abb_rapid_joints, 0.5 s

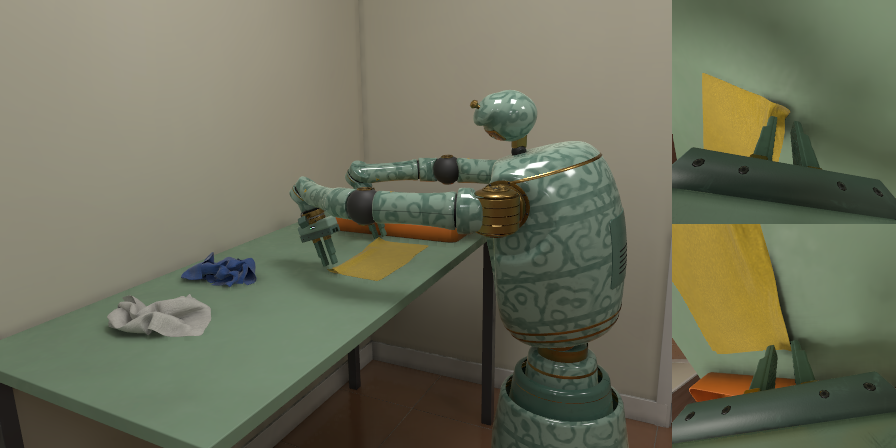R joints 106 8 -97 36 153 -132 -14, 624 -153 28, -33 -2 -94, 94 1 -33, 21. L joints 105 14 -92 45 151 -134 -8, 615 169 30, -33 -1 -94, 94 1 -33, 21. Torso joints 204. Base. Camera -294 1541 548, 52 -82 -24, -85 -53 -5
T_ROB_R: MoveAbsJ [106.1,8.2,-96.8,36.1,152.9,-132.3,-13.5], vmax, fine, tool0;
T_ROB_R: g_MoveTo 20.8;
T_ROB_L: MoveAbsJ [104.8,14.3,-91.6,44.7,150.8,-133.5,-8.2], vmax, fine, tool0;
T_ROB_L: g_MoveTo 21.0;
Set_torso [203.9];
Set_base [0.0,0.0,0.0];

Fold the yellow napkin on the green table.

T_ROB_R: MoveAbsJ [109.6,15.0,-95.2,50.9,145.0,-123.6,-11.4], vmax, fine, tool0;
T_ROB_R: g_MoveTo 28.4;
T_ROB_L: MoveAbsJ [107.4,19.9,-89.3,56.9,143.0,-126.5,-6.6], vmax, fine, tool0;
T_ROB_L: g_MoveTo 28.5;
